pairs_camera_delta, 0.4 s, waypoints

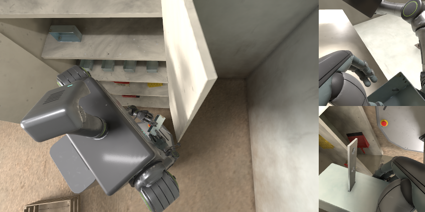R -37 200 1314, -56 -82 -11, -29 7 95, 85, tips 18 6 148, 25 109 149, 5 109 149, -15 109 144, -33 107 130. L -36 142 1269, 89 46 5, -11 12 99, 42, tips 18 -25 149, 28 -85 149, 8 -86 149, -12 -48 79, -25 -47 71. Camera 1994, -8 -27 -96

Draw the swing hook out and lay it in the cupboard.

R: position x=+0 y=+0 z=-1 rotation rx=+0.3 ry=+0.2 rz=-0.1 grip=-15 thumb thumb_x=-4 thumb_y=+33 thumb_z=-4 index index_x=+0 index_y=-19 index_z=+0 middle middle_x=+0 middle_y=-10 middle_z=-1 ring ring_x=+0 ring_y=-7 ring_z=+0 little little_x=+0 little_y=+0 little_z=+1 | L: position x=-40 y=-19 z=-5 rotation rx=+6.6 ry=+1.8 rz=+0.6 grip=-1 thumb thumb_x=+0 thumb_y=+0 thumb_z=+0 index index_x=+0 index_y=+0 index_z=+0 middle middle_x=+0 middle_y=+0 middle_z=+0 ring ring_x=+0 ring_y=+0 ring_z=+0 little little_x=+0 little_y=+0 little_z=+0
